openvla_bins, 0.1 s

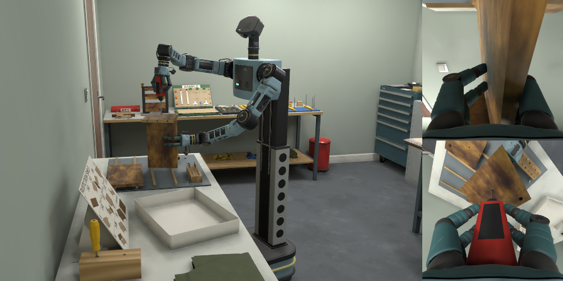R -277 -273 2298, -12 99 12, 73 17 -66, 35, tips 19 -27 129, 19 24 130, -19 25 130, -19 -25 130. L -255 0 2366, -98 3 -18, 18 23 -96, 9, tips 19 11 131, 19 -14 129, -19 -14 129, -19 11 132. Base. Camera 759, 0 -97 -24

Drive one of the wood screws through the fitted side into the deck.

128 128 128 128 128 128 46 128 128 128 128 128 128 128 128 128 128 128 128 128 128 128 128 128 128 0 128 128 128 128 128 128 128 128 128 128 128 128 128 128 128
